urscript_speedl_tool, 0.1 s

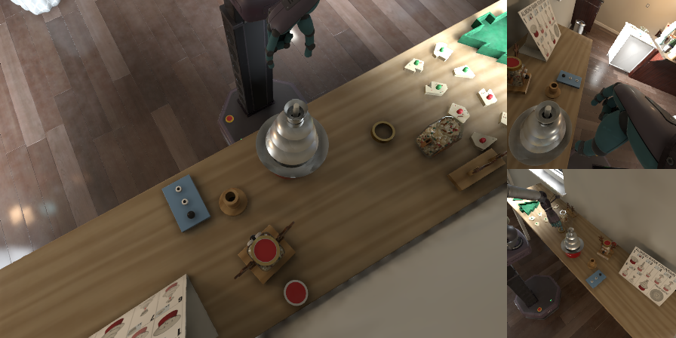R 41 546 446, 6 98 -20, -96 0 -29, 48, tips 15 4 124, 15 89 126, 6 43 74, -10 40 66, -22 39 60. Base. Camera 1776, -6 94 33, 100 7 0

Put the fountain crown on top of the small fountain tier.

halt
